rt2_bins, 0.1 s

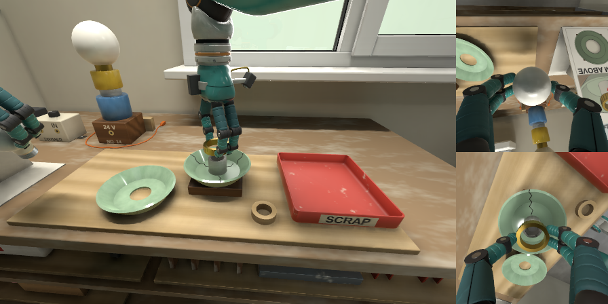R 533 95 106, 0 -1 -100, -77 -63 0, 45, tips 0 -31 145, 12 30 146, -12 31 146. L 407 403 163, 37 17 -91, -6 99 16, 51, tips 0 35 145, 12 -33 146, -12 -33 146. Base. Head 9 29. Camera 196 15 278, 86 14 -49, 16 -99 0

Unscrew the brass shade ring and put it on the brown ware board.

0 125 128 128 128 128 118 194 128 128 128 128 128 128 128 128 128 128 128 128 128 128 128 182 128 128 128 128 128 128 128 128 128 128 128 128 128 128
